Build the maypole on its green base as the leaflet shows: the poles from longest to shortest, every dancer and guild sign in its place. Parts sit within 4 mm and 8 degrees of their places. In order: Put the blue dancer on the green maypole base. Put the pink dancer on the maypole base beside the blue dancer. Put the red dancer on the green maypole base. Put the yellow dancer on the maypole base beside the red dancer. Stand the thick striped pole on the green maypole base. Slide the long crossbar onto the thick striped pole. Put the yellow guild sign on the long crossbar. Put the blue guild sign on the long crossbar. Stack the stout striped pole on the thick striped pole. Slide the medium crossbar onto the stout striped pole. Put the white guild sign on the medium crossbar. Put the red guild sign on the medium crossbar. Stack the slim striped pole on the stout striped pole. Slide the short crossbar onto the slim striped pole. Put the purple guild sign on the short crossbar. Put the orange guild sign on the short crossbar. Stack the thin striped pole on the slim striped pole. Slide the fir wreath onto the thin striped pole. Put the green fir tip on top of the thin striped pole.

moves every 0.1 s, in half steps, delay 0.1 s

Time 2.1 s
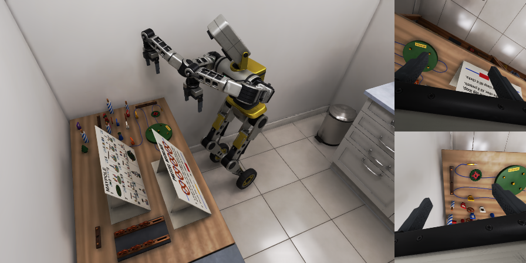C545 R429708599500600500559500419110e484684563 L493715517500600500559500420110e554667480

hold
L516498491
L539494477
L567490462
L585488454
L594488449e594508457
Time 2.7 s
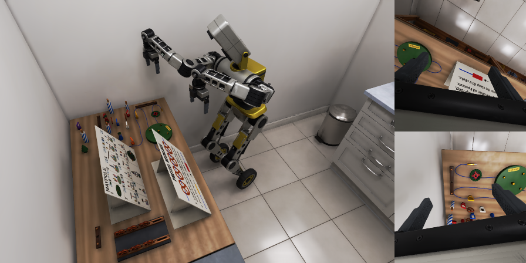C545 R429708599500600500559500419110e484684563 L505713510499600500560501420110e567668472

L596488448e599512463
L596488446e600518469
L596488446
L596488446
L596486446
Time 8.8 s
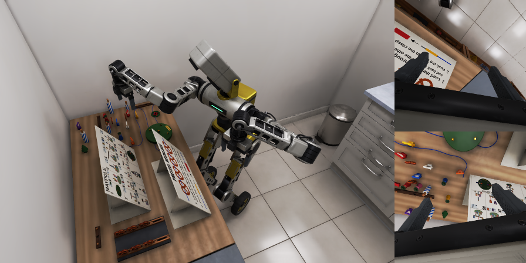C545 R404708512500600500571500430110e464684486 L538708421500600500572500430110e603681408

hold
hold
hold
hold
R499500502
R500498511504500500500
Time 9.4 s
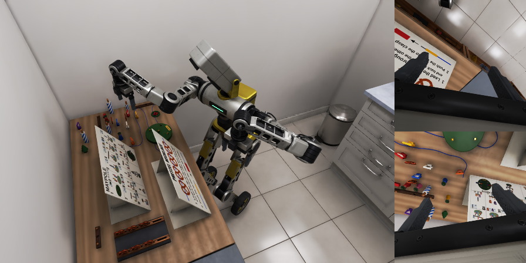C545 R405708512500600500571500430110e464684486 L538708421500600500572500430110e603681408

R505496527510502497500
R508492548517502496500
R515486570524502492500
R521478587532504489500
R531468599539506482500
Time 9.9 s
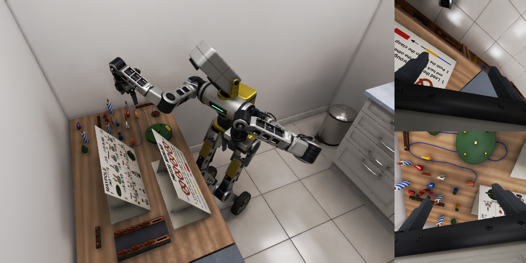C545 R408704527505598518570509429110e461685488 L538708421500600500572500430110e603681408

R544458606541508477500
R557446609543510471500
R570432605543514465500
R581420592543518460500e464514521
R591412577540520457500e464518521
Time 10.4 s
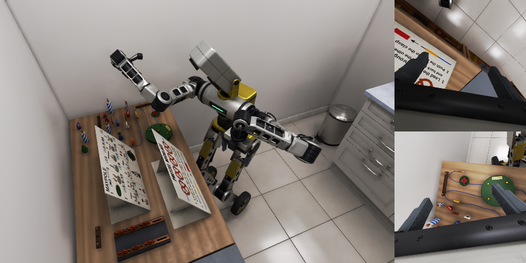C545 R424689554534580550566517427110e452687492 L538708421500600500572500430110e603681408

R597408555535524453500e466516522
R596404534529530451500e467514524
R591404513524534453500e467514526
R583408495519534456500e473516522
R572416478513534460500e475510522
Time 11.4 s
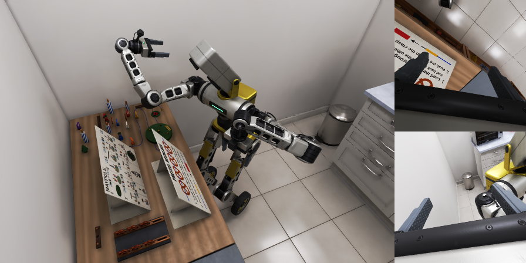C545 R459650555592524532531506405110e440692502 L538708421500600500572500430110e603681408

R506490489
hold
hold
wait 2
R503496497499504497500
R508490490498508495500e489510511
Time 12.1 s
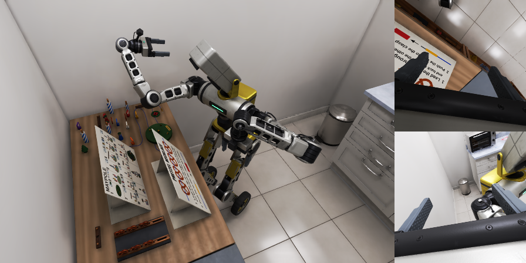C545 R460648553594521528527506404110e439692503 L538708421500600500572500430110e603681408

R513484481498514493500e478514524
R515480471498520493500e474520531
R515476459496528492500e471522536
R515476444495534492500e465528549
R510480427495538492500e464536555
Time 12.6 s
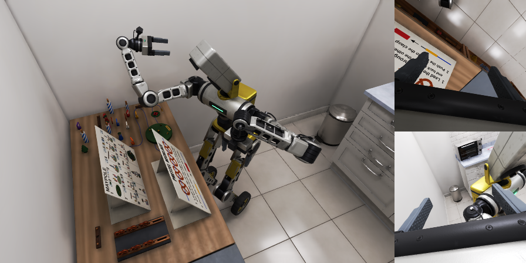C545 R464644546598516513513503401110e434696509 L538708421500600500572500430110e603681408

R499490410493544495500e462536567
R487502393494550500500e466536575
R474520381495552507500e467536584
R453544374498554512500e473540590
R432568372501554520500e478536599
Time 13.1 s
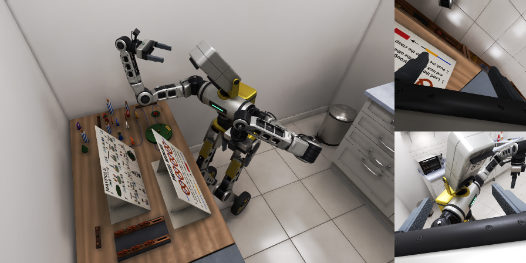C545 R461644518593515467468497405110e424708532 L538708421500600500572500430110e603682408

R416598383507552528500e485530603
R399626400512548537500e494528609
R385650425517542540500e501520607
R380668455523534543500e508516603
R383680488529526543500e515510602
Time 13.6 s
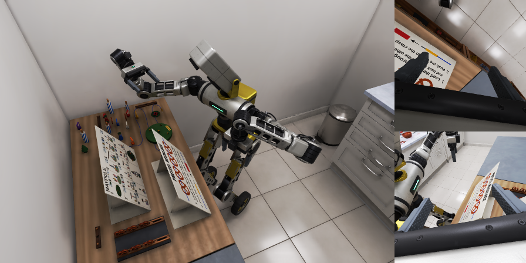C545 R436676491563544436434489426110e422714559 L538708421500600500572500430110e603681408

R389684523535518543500e520498599
R399680554538510540500e524492590
R411666578539504534500e526492578
R429648593538498529500e526486567
R446628599537494522500e527486559
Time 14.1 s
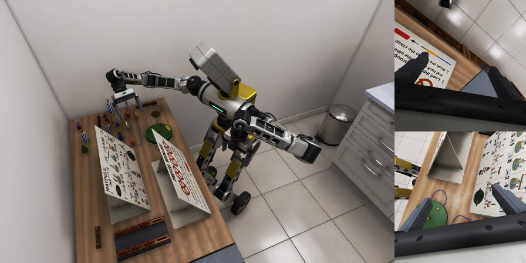C545 R411718500537577448430487430110e427714578 L538708421500600500572500430110e603681408

R461606599534492517500e526486550
R473586590529492513500e521484540
R483562575522492508500
R489540553516494504500
R495522530510496502500
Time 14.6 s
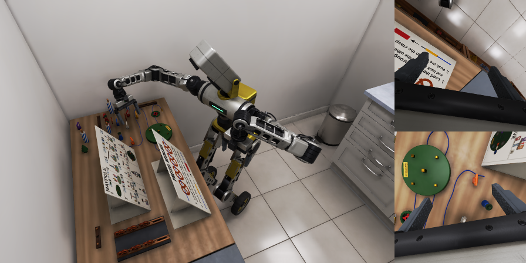C545 R401746526527593476437498422110e434710591 L538708421500600500572500430110e603681408

R498510512
hold
R500498500
hold
hold
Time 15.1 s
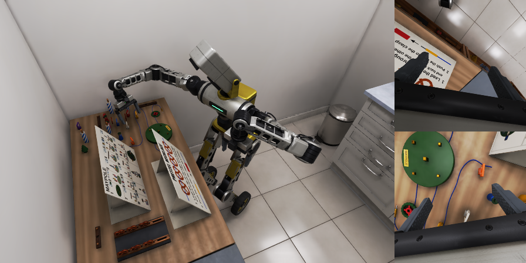C545 R401748528527594479438500422110e434710592 L538708421500600500572500430110e603681408

hold
R481514495500500500460
R459528491500500500460
R438542488500500500460
R426548485499500502478
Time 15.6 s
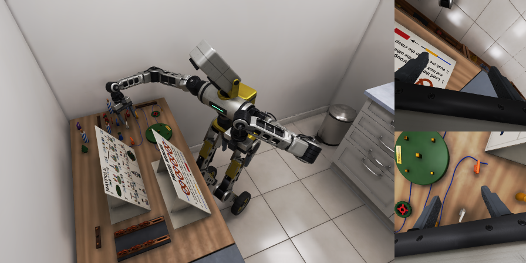C545 R395752527527594479438500422065e432712589 L538708421500600500572500430110e603681408

R421552483
R423550484
R435542486
R450532490
R472518496
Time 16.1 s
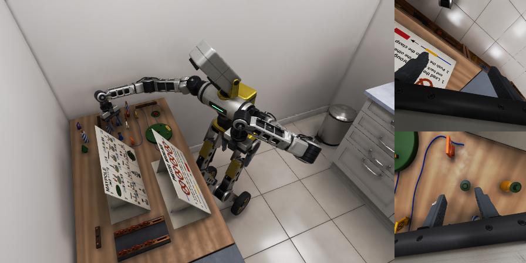C545 R376764523527594478438500422052e425718570 L538708421500600500572500430110e603681408

hold
R498502499
hold
R501504498
R507522494
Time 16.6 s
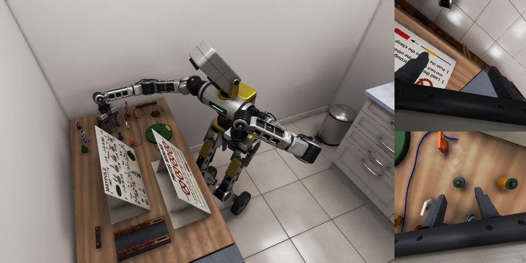C545 R374766523526594479438500422052e424719566 L538708421500600500572500430110e603681408

R515544489
R518560485
R518564485
R516552487
R510536491
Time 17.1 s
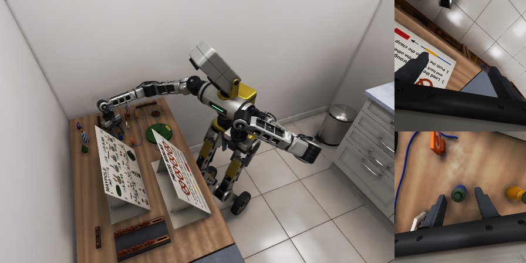C545 R378779520527594479438500422052e425723567 L538708421500600500572500430110e603681408

R504518495
hold
hold
R500500500500500500460
R500500500500500500460
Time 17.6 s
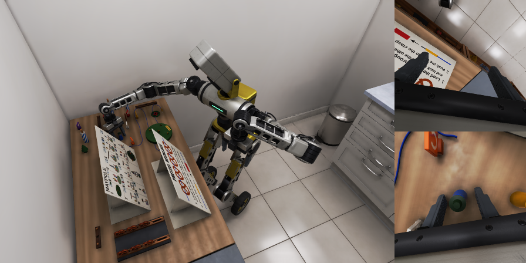C545 R379782519526594479438500422050e426725567 L538708421500600500572500430110e603681408

R500500500500500500460
R500500500500500500475
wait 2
R500474500
R502446501501502498500
R514418503498504495500
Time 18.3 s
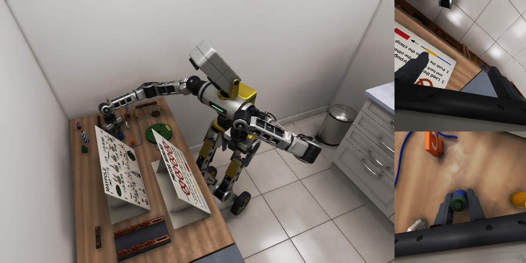C545 R379780519527594479438500422025e426725568 L538708421500600500572500430110e603681408

R528404504494508487500
R548402507489512479500
R563406509485516473500
R569410511483518470500
R569410509484518468500
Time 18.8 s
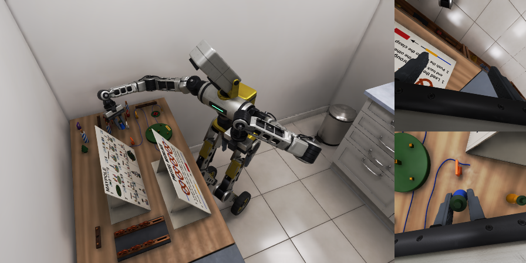C545 R390754520538587467430504429025e428717580 L538708421500600500572500430110e603681408

R571410510484518468500
R571410510482518468500
R569408511482518468500
R567408510482518468500
R567408508482520468500
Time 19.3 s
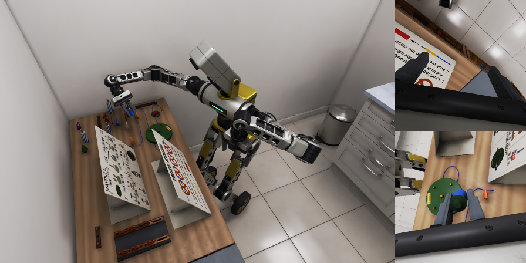C545 R406732523551570450422513439025e435710593 L538708421500600500572500430110e603681408

R567408508483520470500
R567406510483518470500e559444554
R562410510483518470500e558450545
R552422509485516473500e554460537
R542440507487512478500e543472527
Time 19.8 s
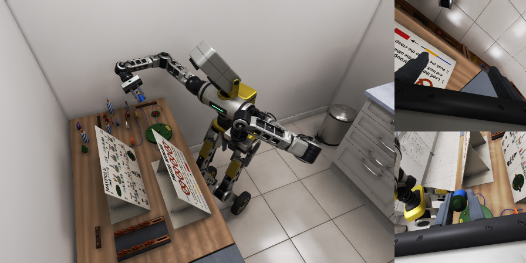C545 R426706526557544431418528451025e451693609 L538708421500600500572500430110e603681408

R522466504492508486500
R506488500
hold
R500500500
R501506503501500503500
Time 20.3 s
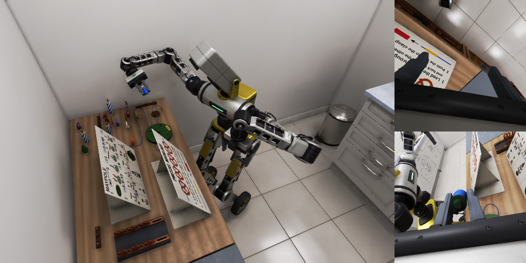C545 R430700526557536426418533453025e455691611 L538708421500600500572500430110e603681408

R504528508507500509500
R507556515513498516500
R511582523519498522500
R511600528524500526500
R511606532526500527500
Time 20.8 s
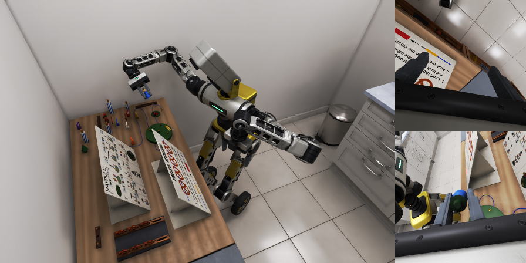C545 R431711529553548430415528455025e459689613 L538708421500600500572500430110e603681408

R513604533526498529500
R511604532527498529500
R511604532527500529500
R511604532526500529500
R511602532526500529500
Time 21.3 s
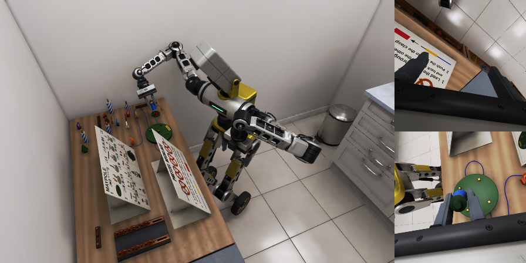C545 R435739538537575446410515460025e467683615 L538708421500600500572500430110e603681408

R509600533526500529500
R509598533526500527500
R509584527523500524500
R508564520516500519500
R504534512508500512500
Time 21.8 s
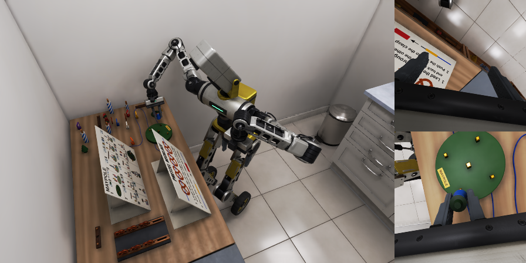C545 R437767546515593466408500462025e467676612 L538708421500600500572500430110e603681408

hold
hold
hold
R503512486500498500500
R508522473
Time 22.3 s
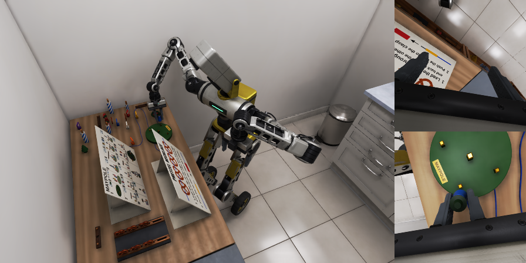C545 R438769548511594468408498462025e467676612 L538708421500600500572500430110e603681408

R508526478
R504524491
R501518498
R500512500
R500510500
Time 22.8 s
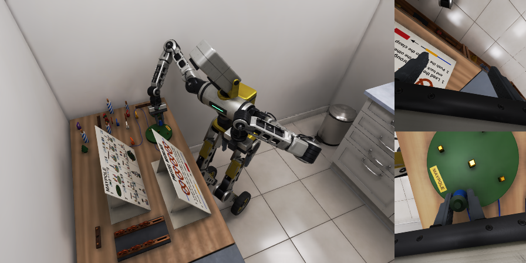C545 R439776544512594468408498461025e460679610 L538708421500600500572500430110e603681408

R499510502
hold
hold
hold
R500504500
R500508500500500500515
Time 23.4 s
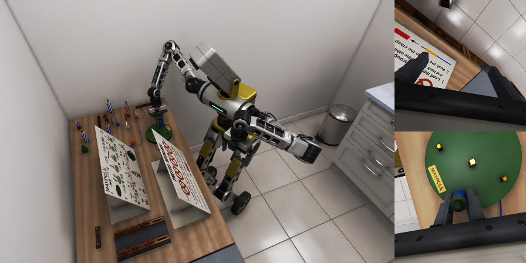C545 R439777544512594468408498461025e460680610 L538708421500600500572500430110e603681408

hold
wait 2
R500502500
hold
hold
R497478507
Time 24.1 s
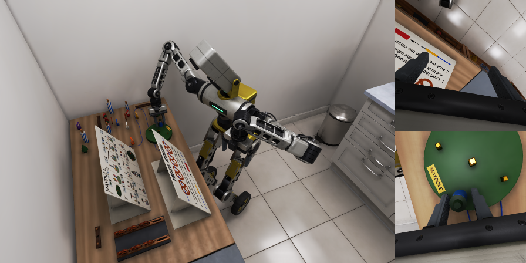C545 R439778544512594468408498461040e459680610 L538708421500600500572500430110e603681408

R494452517
R491428524
R488420527500500500500
R468428522500510500500
R447448516501522498500
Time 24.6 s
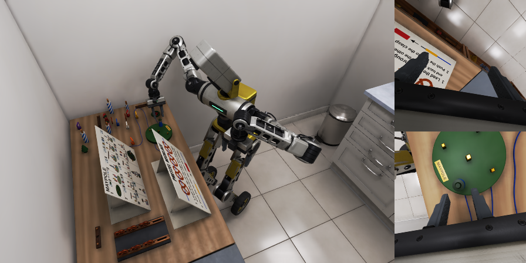C545 R436763549511594468408498462040e470674613 L538708421500600500572500430110e603681408

R429476508501532498500
R421498500500536500500
R419508495500538500500e460520493
R420510496500540500500
R420510498500540500500
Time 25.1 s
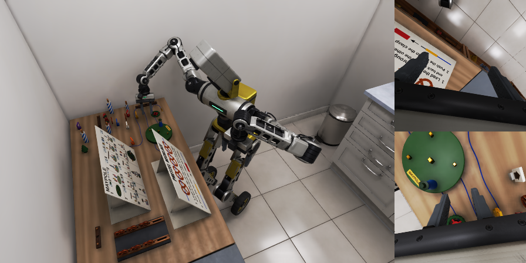C545 R417759550502594466400499492040e466676612 L538708421500600500572500430110e603681408

R420508498500538500500
R420508498499538502500
R420508498499540502500
R420508498500540500500
R420510498500538500500
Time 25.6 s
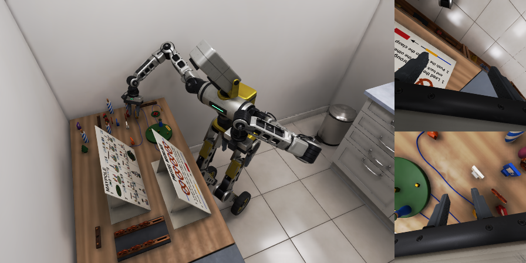C545 R393761549489594468405500531040e453683607 L538708421500600500572500430110e603681408

R420510498499538502500
R421508500499538502500
R421508500500538500500
R420508498500538500500
R420508498500538500500
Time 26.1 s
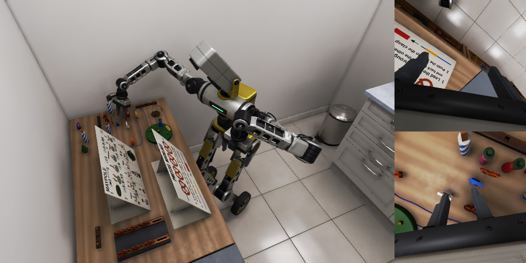C545 R372764548479594473422501562040e443697602 L538708421500600500572500430110e603681408

R423508501501538503500
R434506501501534503500
R447504499500526500500
R471502498500514500500
R490500498
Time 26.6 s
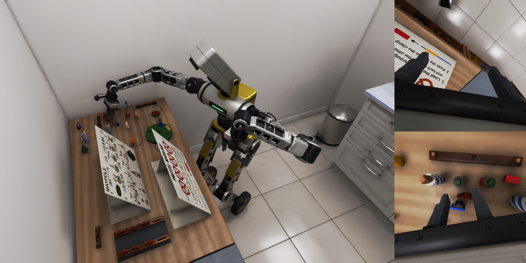C545 R357765548474594479441501580040e436715593 L538708421500600500572500430110e603681408

hold
hold
R496524494
R492548488
R487564484
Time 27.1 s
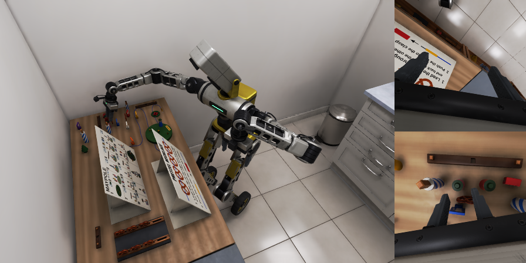C545 R356770547473594480441501580040e435718591 L538708421500600500572500430110e603681408

R482562485
R485552488
R490536492
R493518495
hold
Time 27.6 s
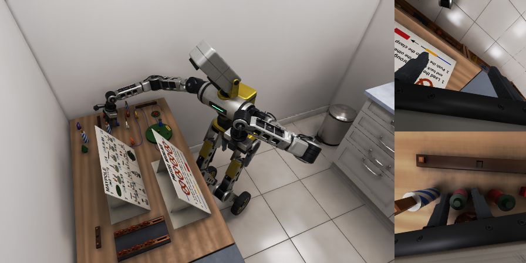C545 R353782544473594479441501580040e433725586 L538708421500600500572500430110e603681408

hold
R502500501502500501460
hold
R500500500500500500500
hold
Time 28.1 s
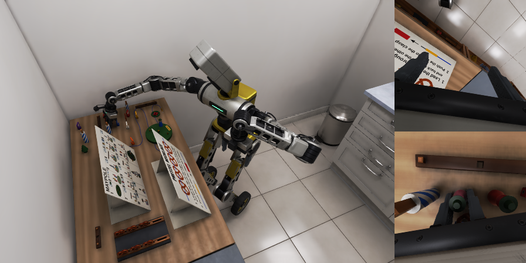C545 R353782544473594480441500580025e433725585 L538708421500600500572500430110e603681408

hold
hold
R500474500
R500444500
R504416500498504495500
R511402493496506488500
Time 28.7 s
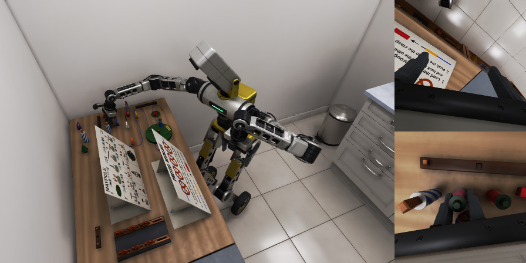C545 R352776544473594480441500580025e433723586 L538708421500600500572500430110e603681408

R518394487495510479500
R523394483494514470500
R527394478494516466500
R528396476494516466500
R531400473494516466500
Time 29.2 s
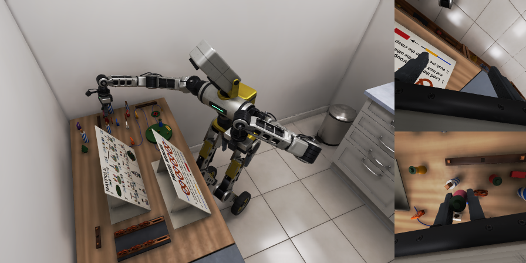C545 R358746540493597476453518586025e426715574 L538708421500600500572500430110e603681408

R537410469494514466500e480444445
R541428464494514470500e491440473 Le500500500
R542444462493514472500e500442496 Le500500500
R550454459493514472500e502450505
R560462448492514469500e507466511
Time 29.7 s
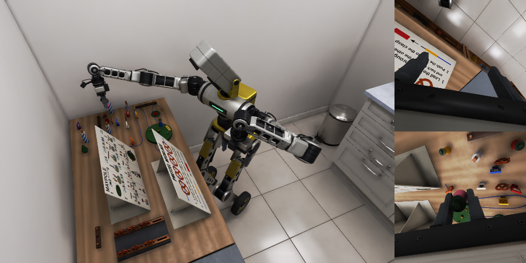C545 R369726531517594470472534590025e424700568 L538708421500600500572500430110e603681408

R571474435491516467500e502490511
R579486425492516465500e502508511
R585494421492516465500
R588496420492516465500
R579496425491514467500
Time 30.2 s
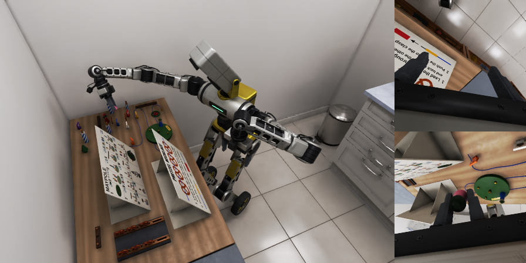C545 R389720513538583460497544590025e424701572 L538708421500600500572500430110e603681408

R566498437493512474500
R547500455494508481500
R524498477
hold
hold
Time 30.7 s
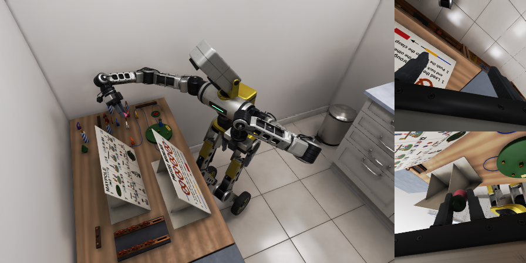C545 R402720502549574454512547587025e425704573 L538708421500600500572500430110e603681408

hold
R504514506505508504500
R510528512512514509500
R516538519519518513500
R519544522522522515500
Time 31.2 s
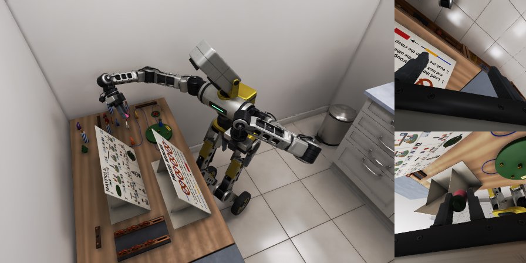C545 R404725504541580456517541590025e427705578 L538708421500600500572500430110e603681408

R519548524522524515500
R521548525522524515500
R521546525522524515500
R521546525522524515500
R521546525522524515500
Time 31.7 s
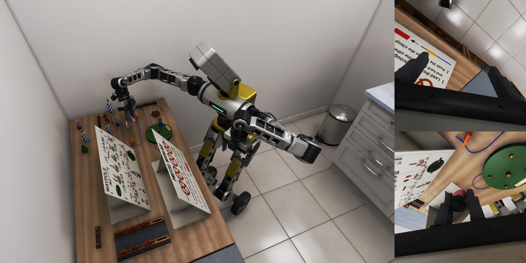C545 R408736509522591465531527591025e431705588 L538708421500600500572500430110e603681408

R521546525522524515500
R521544525522524515500
R520544527524524515500
R520544527524524515500
R522544527524524515500
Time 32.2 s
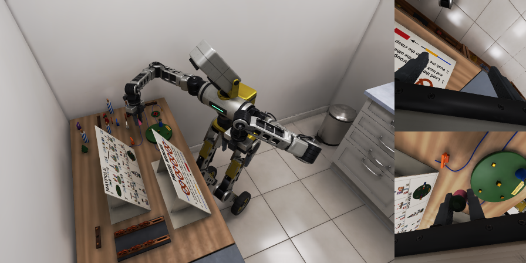C545 R414748516502599483548514586025e435705593 L538708421500600500572500430110e603681408

R522546527522524515500
R522544525522524515500
R524542526523524513500
R524542528525524514500
R522542527524524515500
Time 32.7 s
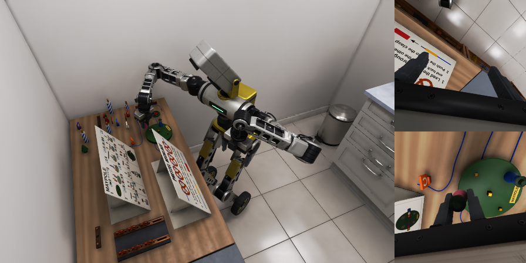C545 R420760524487599505566504575025e435707593 L538708421500600500572500430110e603681408

R522540525522522515500
R519534522519518513500
R515526516514514509500
R509514510509510505500
hold
